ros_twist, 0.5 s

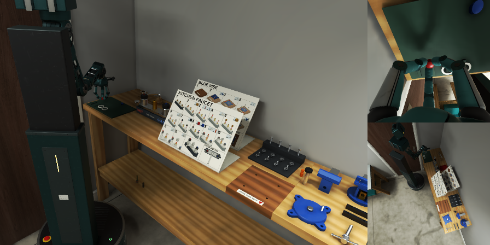R 508 -69 54, 0 0 -100, -99 -12 0, 13, tips 0 -13 151, 14 8 152, -13 8 151. Base. Camera -1285 -526 791, 89 -6 -45, -4 -100 5

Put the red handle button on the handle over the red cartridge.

twist: {linear: {x: -0.053, y: -0.200, z: 0.092}, angular: {x: 0.00, y: 0.00, z: -0.13}}
gripper: {position: 0.000}
thumb: {thumb_x: 0.000, thumb_y: 0.000, thumb_z: 0.000}
index: {index_x: 0.000, index_y: 0.000, index_z: 0.000}
middle: {middle_x: 0.000, middle_y: 0.000, middle_z: 0.000}
cmd_vel: {linear: {x: 0.000, y: 0.000}, angular: {z: 0.000}}
